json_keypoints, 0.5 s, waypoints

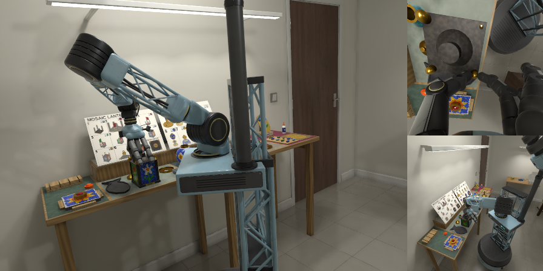R 434 -188 155, -1 2 -100, -65 76 2, 11, tips 0 -19 176, 30 105 171, 0 15 178, -30 112 167. Base. Camera 20 1084 502, 5 -98 -20, -100 -4 -9
{"arm": {"points": [435.6, -190.4, 274.8, 444.3, -200.2, 154.5, 423.8, -176.4, 155.2], "thumb": [0.0, -19.3, 175.8], "index": [30.3, 104.6, 171.5], "middle": [0.0, 15.5, 177.8], "ring": [-30.3, 112.4, 167.2]}, "base": [0.0, 0.0, 0.000]}

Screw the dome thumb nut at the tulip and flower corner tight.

{"arm": {"points": [434.0, -187.0, 273.9, 438.6, -196.5, 153.9, 431.3, -177.9, 153.9], "thumb": [0.0, -16.3, 174.8], "index": [30.3, 102.6, 172.5], "middle": [0.0, 11.4, 176.7], "ring": [-30.3, 110.1, 168.4]}, "base": [0.0, -0.1, 0.000]}
